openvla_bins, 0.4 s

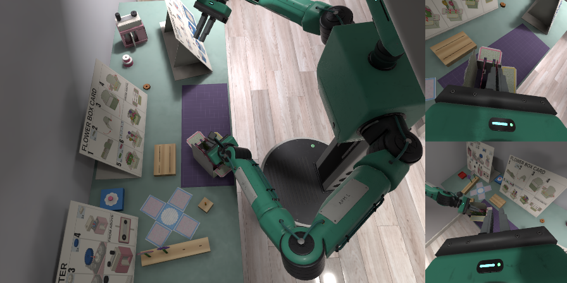R -43 -349 1009, -45 85 27, -81 -52 29, 13. L -9 7 1178, -44 -22 87, 75 -62 22, 3. Base. Camera 1989, -2 -45 -89

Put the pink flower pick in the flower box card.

128 128 128 128 128 128 31 128 129 128 129 129 127 45 128 128 128
